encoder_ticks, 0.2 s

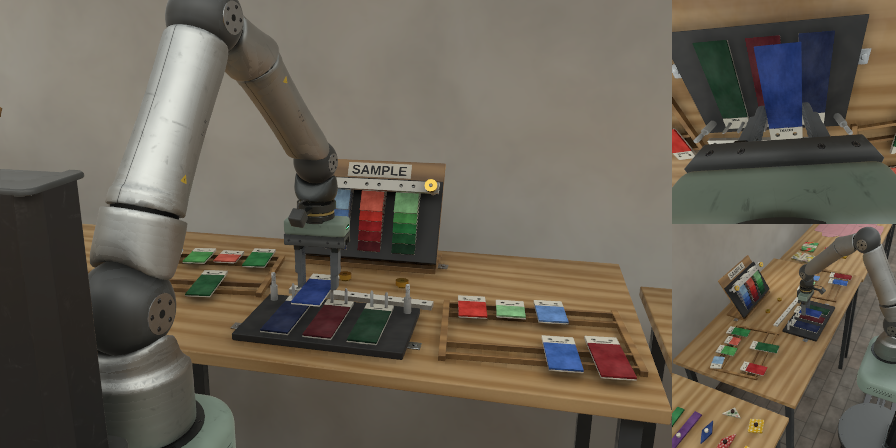R joints 9 25 -3 112 2 43 -15, 497 -98 81, 0 0 -100, -2 100 0, 51. Torso joints 511. Base. Camera -618 -448 533, 92 26 -28, 27 -96 -1
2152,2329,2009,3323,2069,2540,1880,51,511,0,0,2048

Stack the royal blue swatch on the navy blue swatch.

2105,2335,2015,3327,2067,2531,1938,46,511,0,0,2048
